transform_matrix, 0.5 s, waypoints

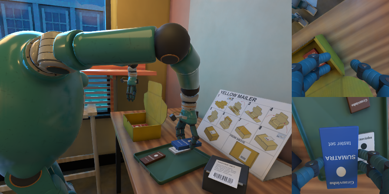R 481 -360 78, 1 -1 -100, 23 97 0, 54, tips 0 -35 145, 12 35 147, -12 35 147. L 503 141 171, 0 1 -100, 78 63 1, 34, tips 0 26 145, 12 -25 146, -12 -25 146. Base. Camera -39 -792 401, 56 80 -20, 82 -57 3
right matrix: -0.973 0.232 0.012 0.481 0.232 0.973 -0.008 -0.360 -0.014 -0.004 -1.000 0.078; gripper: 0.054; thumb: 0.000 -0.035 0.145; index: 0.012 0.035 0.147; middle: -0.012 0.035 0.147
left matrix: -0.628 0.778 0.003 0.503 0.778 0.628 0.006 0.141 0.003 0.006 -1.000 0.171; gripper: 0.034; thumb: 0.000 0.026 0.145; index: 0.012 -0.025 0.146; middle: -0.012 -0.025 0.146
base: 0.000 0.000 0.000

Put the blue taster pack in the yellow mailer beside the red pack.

right matrix: -0.690 0.723 0.003 0.412 0.723 0.690 -0.009 -0.279 -0.009 -0.004 -1.000 0.115; gripper: 0.039; thumb: 0.000 -0.025 0.144; index: 0.012 0.026 0.146; middle: -0.012 0.026 0.146
left matrix: -0.628 0.778 0.003 0.503 0.778 0.628 0.007 0.141 0.003 0.007 -1.000 0.171; gripper: 0.035; middle: -0.012 -0.026 0.146
